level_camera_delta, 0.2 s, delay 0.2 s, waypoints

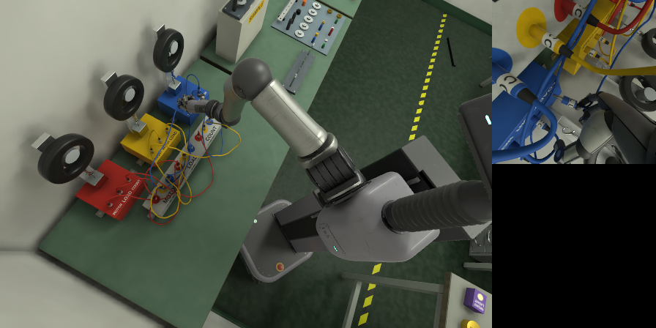R -85 766 555, -36 35 86, -92 0 -38, 40, tips 12 3 98, 13 76 98, 5 36 62, -8 34 55. Base. Camera 891, 16 92 36, 99 -17 0

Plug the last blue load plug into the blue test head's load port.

R495510496488501494501t500499500i500501500m500500501r500500500 B500500500
